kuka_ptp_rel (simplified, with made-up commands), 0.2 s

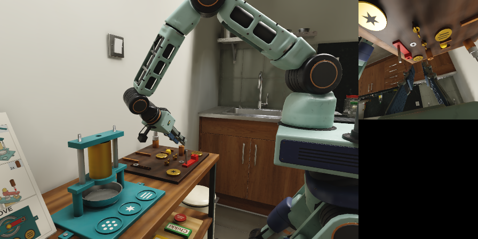R joints -29 51 -8 99 -39 69 -31, 461 -26 111, -14 -78 -61, 98 -18 0, 25. Torso joints 349. Base. Camera 78 727 339, 45 -88 -17, -89 -46 1

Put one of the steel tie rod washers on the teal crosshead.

PTP_REL {A1 -0.07, A2 6.11, A3 -0.64, A4 -2.75, A5 -0.50, A6 -0.32, A7 2.41}
